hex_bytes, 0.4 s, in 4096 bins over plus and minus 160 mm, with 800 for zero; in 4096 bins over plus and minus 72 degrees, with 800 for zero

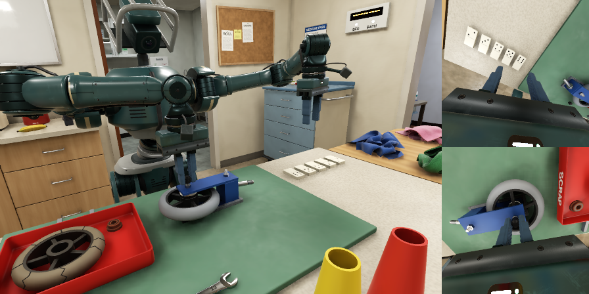R -93 249 532, 1 100 0, -87 1 -49, 16. L 271 165 741, 1 100 -1, -70 0 -71, 53. Base. Camera 360, -1 31 95, 100 5 0

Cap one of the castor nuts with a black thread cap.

8077FF8417FC800800FFF80080080080080080085C800800800
